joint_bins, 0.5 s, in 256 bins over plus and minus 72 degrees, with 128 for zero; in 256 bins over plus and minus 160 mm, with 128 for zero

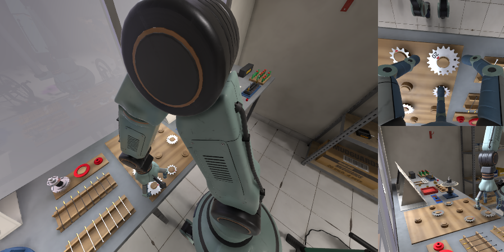R joints -17 10 139 -7 23 -39, 283 91 62, 0 -1 -100, 47 88 -1, 93, tips 0 -55 146, 47 27 147, -47 27 146. Torso joints 280. Base. Camera 22 150 673, 42 -52 -74, -77 -63 0

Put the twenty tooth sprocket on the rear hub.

127 132 128 127 124 131 168 128 128 128 128 128 128 128 128 128 128 128 128 128
